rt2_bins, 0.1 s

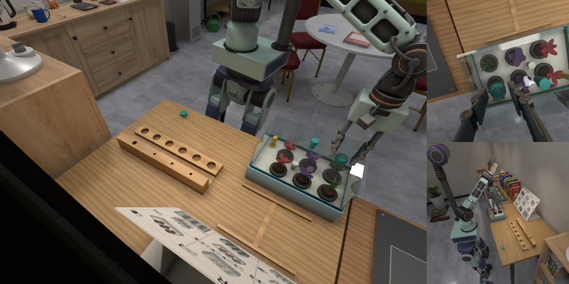R 270 544 198, 0 0 -100, 14 -99 0, 44. Camera 812 505 644, -53 -43 -73, -65 76 3

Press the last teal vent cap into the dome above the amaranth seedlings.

0 129 118 138 128 128 128 163
